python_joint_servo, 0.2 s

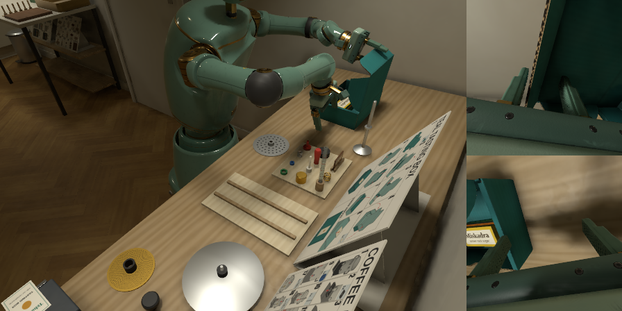R joints 122 34 -104 111 -114 75 -104, 558 -75 64, 19 24 -95, -29 -91 -29, 110. L joints 95 42 -70 118 37 -72 -3, 694 108 221, 92 -30 -24, -23 6 -97, 47. Torso joints 115. Base. Camera 626 -1055 666, -32 70 -63, 93 37 -6
right.servo_j([2.121, 0.596, -1.810, 1.945, -1.989, 1.303, -1.818])
right.gripper.move(0.110)
left.servo_j([1.655, 0.734, -1.225, 2.061, 0.646, -1.251, -0.059])
left.gripper.move(0.047)
torso.move(0.115)
base.move(0.000, 0.000, 0.000)

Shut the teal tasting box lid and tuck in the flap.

right.servo_j([2.122, 0.579, -1.824, 1.933, -1.989, 1.319, -1.828])
left.servo_j([1.898, 0.721, -1.232, 2.063, 1.255, -1.539, -0.074])
left.gripper.move(0.060)
base.move(0.000, 0.000, 0.001)
